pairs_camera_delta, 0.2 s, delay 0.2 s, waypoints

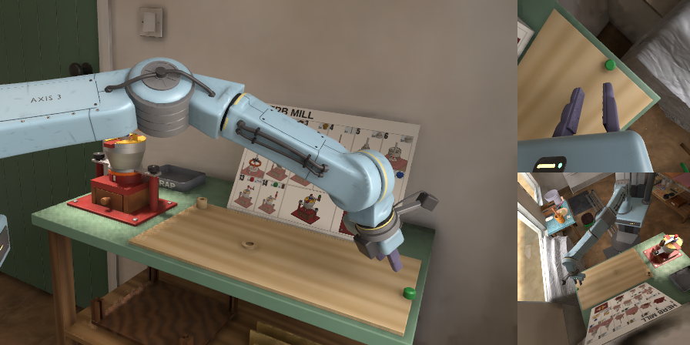R 233 156 727, 43 75 50, 45 31 -84, 30. Base. Camera 429, 7 -95 -30

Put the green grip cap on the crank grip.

position x=+23 y=+23 z=-9 rotation rx=+0.0 ry=+2.6 rz=-0.6 | base forward=+0 left=+0 turn_left=+0.0
